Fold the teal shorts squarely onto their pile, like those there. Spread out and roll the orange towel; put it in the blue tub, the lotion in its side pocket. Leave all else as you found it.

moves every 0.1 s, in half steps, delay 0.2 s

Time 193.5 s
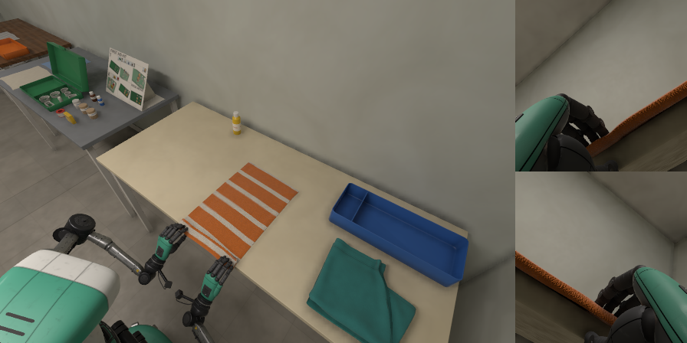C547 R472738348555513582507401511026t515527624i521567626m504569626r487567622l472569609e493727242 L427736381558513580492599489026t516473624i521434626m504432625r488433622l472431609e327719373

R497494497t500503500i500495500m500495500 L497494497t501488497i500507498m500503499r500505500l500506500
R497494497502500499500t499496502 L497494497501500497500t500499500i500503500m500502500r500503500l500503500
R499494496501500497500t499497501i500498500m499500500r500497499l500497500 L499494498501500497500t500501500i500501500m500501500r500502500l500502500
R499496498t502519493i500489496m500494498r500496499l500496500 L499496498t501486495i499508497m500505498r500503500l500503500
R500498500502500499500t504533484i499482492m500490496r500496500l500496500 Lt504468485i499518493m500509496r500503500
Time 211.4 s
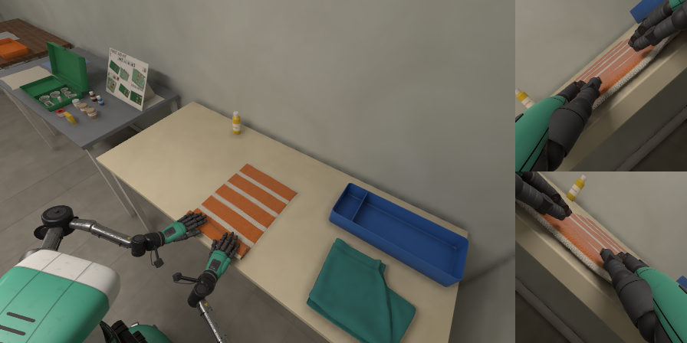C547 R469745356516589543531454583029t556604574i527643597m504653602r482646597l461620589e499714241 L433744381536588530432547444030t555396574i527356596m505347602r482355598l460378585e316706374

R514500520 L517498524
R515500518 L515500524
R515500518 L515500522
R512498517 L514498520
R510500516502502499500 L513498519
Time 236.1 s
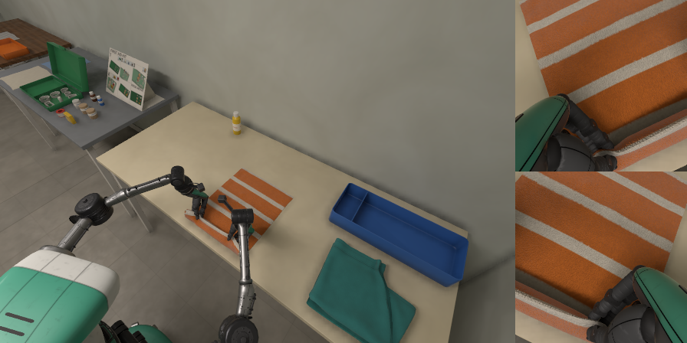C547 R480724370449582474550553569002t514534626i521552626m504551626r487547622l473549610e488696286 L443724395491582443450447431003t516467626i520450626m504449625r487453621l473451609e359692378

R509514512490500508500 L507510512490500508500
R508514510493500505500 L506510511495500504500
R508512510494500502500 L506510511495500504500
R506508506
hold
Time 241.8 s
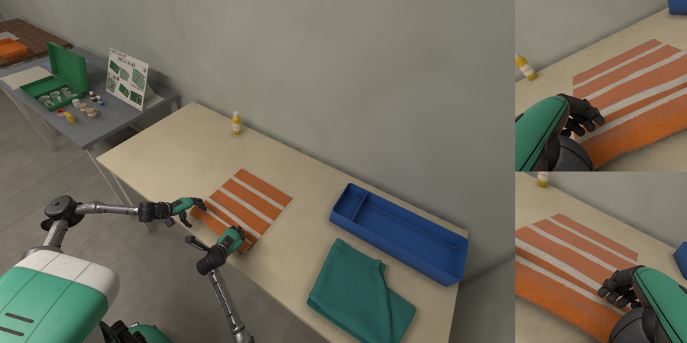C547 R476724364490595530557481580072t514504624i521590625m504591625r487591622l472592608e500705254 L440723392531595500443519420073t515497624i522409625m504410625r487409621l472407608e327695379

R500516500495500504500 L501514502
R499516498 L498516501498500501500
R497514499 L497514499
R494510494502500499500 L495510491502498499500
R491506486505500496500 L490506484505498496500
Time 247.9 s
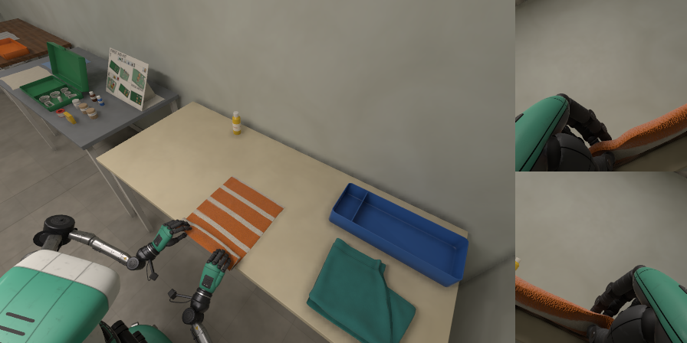C547 R468730353530539587523408533008t516535624i521558626m504558626r487553622l472554609e494724231 L432729379572539557477592467008t516463624i521440626m504440625r487444622l472443609e312715370

R503490503478502516500e512480509 L504488505478500516500r500502499l500501500
R504486505471502521500i499492497e515472512 L505484507471500521500m500503499l500501500
R505486507471500521500m501495498r500498499l501499500 L505484507471500521500r500502500
R505488507473500518500 L505486507473500518500i500508498
R505488507473500518500t501513496 L505488507473500518500t501490497
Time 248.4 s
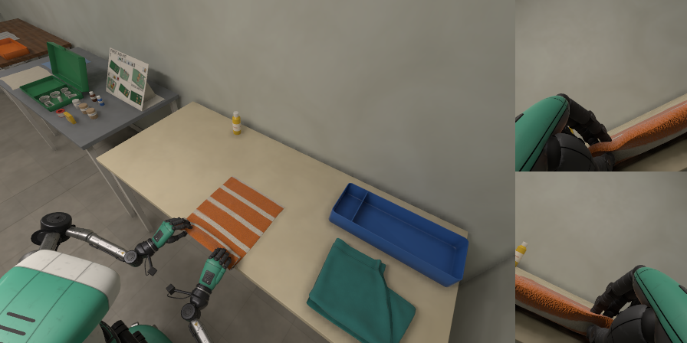C547 R468728354525557579534419547007t515535625i521557625m504557626r488552622l472553609e497720233 L432727380566557549466581452008t515464624i520441626m504441625r487445622l472445609e311710371

R505488507473500518500 L505488509473500520500
R507488508473500520500i500493498 L505488509473500520500m500503499r500502499l500501500
R507488508473500520500 L505488509473500520500t501488496
R505490509473500518500 L505488509473500518500e513468512
R506490511471500519500i499493498e509472531 L506488511473500520500
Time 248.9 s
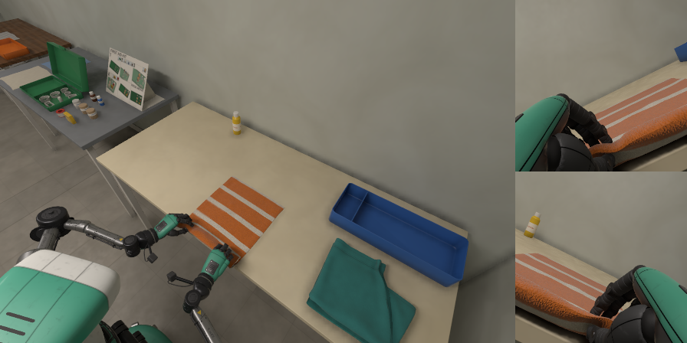C547 R470726355513577563547439564007t515534625i521557625m504556626r488551622l473552609e499714238 L433725382555577532454560435008t515465624i521443626m504442625r487447622l472446609e313704373

R509492512470500522500e508470533 L509492512471500521500
R509490512468500524500r500498500 L509492514470500522500
R509494512468500524500i500493498 L509496514468500524500i500507497
R509492514468500522500 L510492516468500524500
R509494514468500522500m500495499l500499500 L509494514468500522500
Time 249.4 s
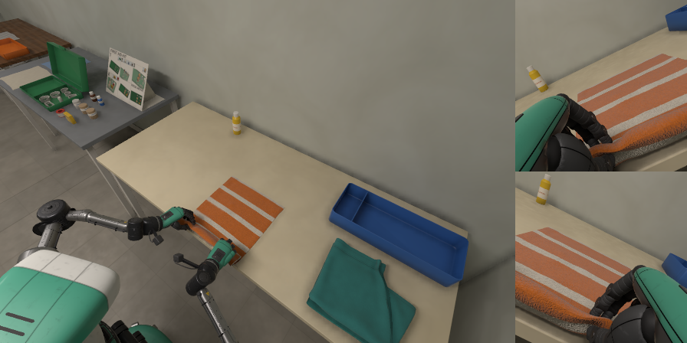C547 R471725357497592540555468577007t515534625i521556626m504556625r487551622l473552609e501708246 L435724384539592510445532423007t515465624i521443625m504442625r487447622l472446609e319697376

R509494512468500522500t501515495 L509494514468500522500
R509494512468500522500m500495498 L509494514468500524500
R511496513470500522500i499493498r500498499 L512496515470500524500
R512498515470500522500 L510498516470500522500
R510502516468500522500 L510502516468498522500i499506498
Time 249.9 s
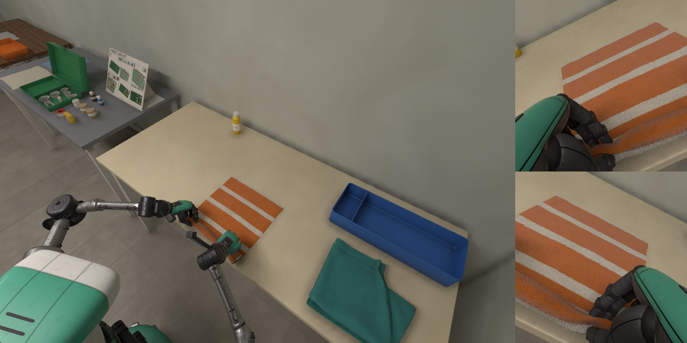C547 R473724360478597513558503581007t515533625i521555625m504555625r487550622l473551609e500705258 L437723387519597483442497419007t515465624i521444625m504443624r487447622l472446609e329694379

R510500516468500522500e486480550 L510502516468498524500
R511502513468500522500 L512502515470500524500
R511502513470500522500 L511502513470500522500
R509504514471500521500 L509506514471500521500
R509504514475500518500 L507506514476500517500
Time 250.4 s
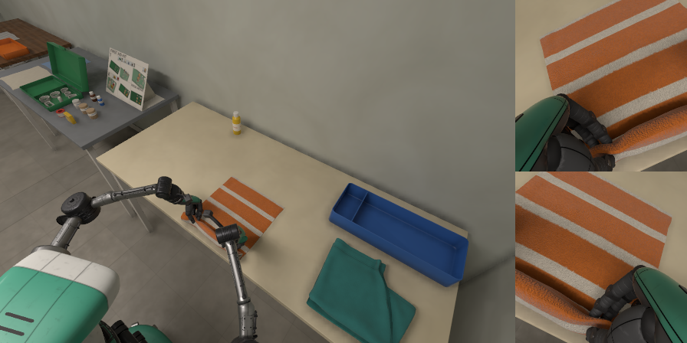C547 R475725363459590485554537576007t515533625i521554626m504554625r487550622l473551609e496701271 L439723389500590456446463425007t515465624i521443625m504443624r487447621l472446609e343692380

R509506514478500516500 L509506514478500516500
R509508512478500516500 L509506512478500516500e550488492
R509506512478502515500 L509508512478500516500
R509506512478500515500 L507508512480500516500
R509508512481500513500 L509508512484500514500
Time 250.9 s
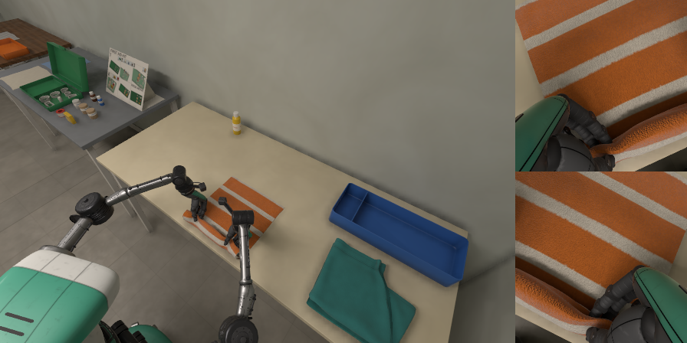C547 R477726365445577468546560565007t515533625i521554625m504554625r487549622l473551609e489698283 L441725392487577438453440435007t515465624i521443625m504443624r487447621l472446609e357690378

R508508510488500509500 L508506510489500510500
R507508508491500505500 L507506508492500507500
R505506507493500505500 L505508507493500505500
R505504507t501515496i500495498m500497499r500501500l500501500 L505506509
R505502507501500497500t501511498i500498499m500499500r500503500l499504500 L505502507504500499500
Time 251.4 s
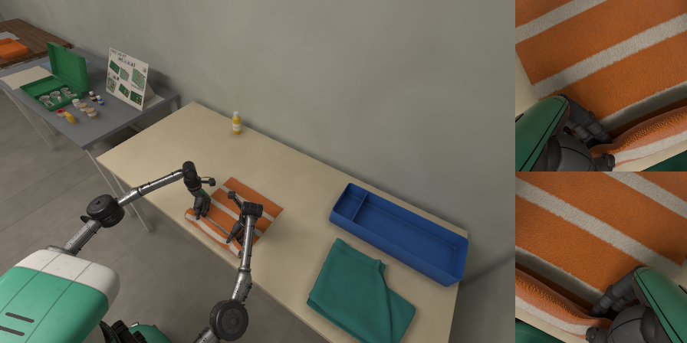C547 R478728368439568459541571557007t515533625i521554625m504554625r487549622l473551609e483695291 L443726394481568429459429443007t515465624i521443625m504443624r487447621l472446609e368690375

R505500507506500494500t500503499i500504500m500504500r500508500l499507500 L505498507507500495500t501489497i500505499r501500500l500499500
R504498505508500493500m500502500r500506500l500506500 L502496506509500495500t501494498i500502499m501500500r500497500l500497500
R504498505509500495500t500500498i500505499m500505499r500509500l500508500 L505498507509500495500t500502500i500495500m500495501r500491500l500492500
R505498507509500495500t500500499r500505500 L505498507509500495500i500496500m500497501r500493500l500494500
R505498507509500495500t500497499i500506500m500506499r500506500l500507500 L505498507506500494500t500505500i500494500m500494500r500492500l500492500
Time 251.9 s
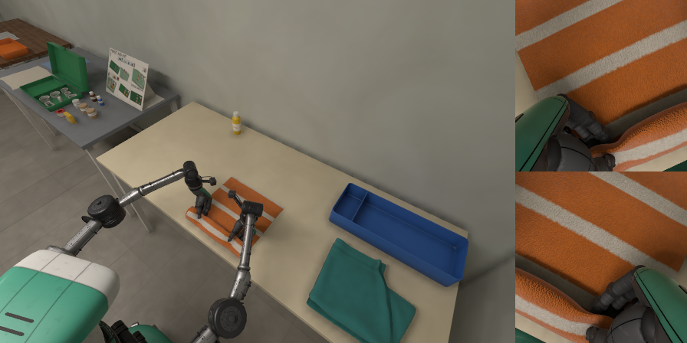C547 R480728369442572462543567560011t515533625i521560625m504559626r487558622l472559609e483695291 L444727396483572433457433440010t515466624i521441625m504441625r487443621l472442609e367689375

R505496507509500495500 L505498507506500494500m500498500r500496500
R505496509512500491500t500493500i500505500m500505500r500506500l500507500 L506496506512500491500t500506500i500495500m500495500r500494500l500493500
R508496510517500488500t500497500i500501500m500502500r500503500l500503500 L508496510517500488500t500503500i500498500m500498500r500497500l500497500
R509496512520500486500t500494500i500505500m500505500r500507500l500506500 L509496512520500484500t500505500i500496500m500495500r500495500l500495500
R509496514522502484500t500498500i500502500m500502500r500503500l500502500 L509496514522500484500t500502500m500497500r500497500l500498500
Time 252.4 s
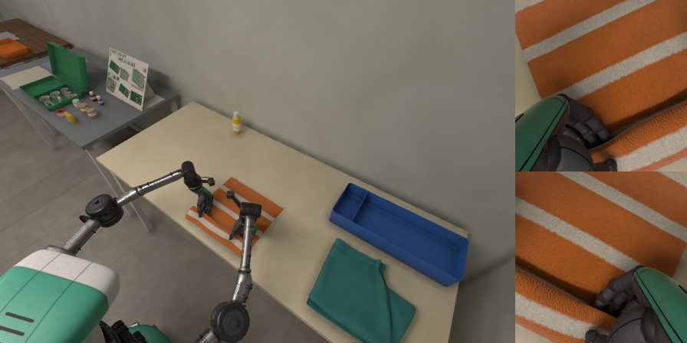C547 R481728372447579469548557567024t515527624i521567625m504567625r487566622l472569609e486696288 L446727399488579440452442434023t515472624i521434625m504434625r487434621l472432609e364690376

R509492512520502486500t500494500i500506500m500506500r500506500l500506500 L509490512520500486500t500505500i500495500m500495500r500495500l500495500
R506486506517500488500t500498500i500502500m500502500r500501500l501501500e518496479 L505484507517498488500t500502500i500497500m500497500r500498500l500498500
R503480503514500491500t500494500i500506500m500506500r500506500l501506500 L503480503513498489500t500505500i500495500m500495500r500495500l500494500
R501476502514500491500t500498500i500501500m500501500r500501500l500501500 L501478502513500489500t500502500i500498500m500498500r500498500l500498500e477490506
R496478495515500488500t500494500i500506500m500506500r500506500l500506500 L497478497515500488500t500506500i500495500m500495500r500495500l500494500
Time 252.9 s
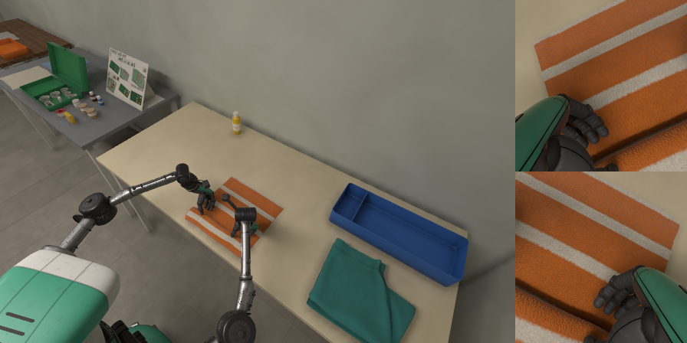C547 R484726375457589483554540574036t515522624i521572625m504573625r487573622l473574609e490696283 L448724402499589454447460425034t515477624i521428625m504428625r487428622l472426609e357690378

R490482484519500487500t500499500i500501500m500501500r500501500l500501500 L489480487519500487500t500502500i500498500m500498500r500498500l500498500
R485486478522500485500t500494500i500506500m500506500r500506500l500506500 L484484478522500485500t500506500i500495500m500495500r500495500l500495500
R483486476522500485500t500499500i500501500m500501500r501501500l500502500 L485486476522500484500t500501500i500499500m500498500r500498500l500498500
R484484478522500484500t500494500i500505500m500505500r501506500l500506500 L485486476522500484500t501505500i500495500m500495500r500495500l500495500
R484486478522500484500t500499500i499500500m500501500r500501500l500503500 L483486476520500484500t501501500i500499500m500498500r500498500l500498500
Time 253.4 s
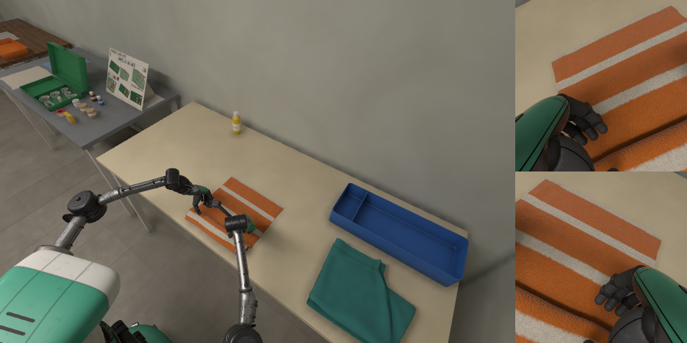C547 R482721372468595500557519580047t515516624i521578625m504579625r487579622l472581610e496699273 L446720400510595470443481420046t514483624i521423625m504422625r487422622l472420609e345690380

R482490473522500485500t500494500i500505500m500505500r500505500l500505500 L480490473522502484500t500506500i500495500m500495500r500495500l500495500
R478498468522500485500t500499500i500501500m500502500r500501500 L478498468522502484500t500502500i500498500m500498500r500498500l500495500
R474504465522500484500t500495500i500505500m500505500r500505500l500503500 L474502463522500484500t500506500i500495500m500496500r500495500
R474506463524500483500t500493500i500507500m500506500r500506500l500504499 L473504461522500484500t500508500i500493500m500493500r500493500l500495499e446504492
R479504471517500488500 L479502471517500488500t500507500
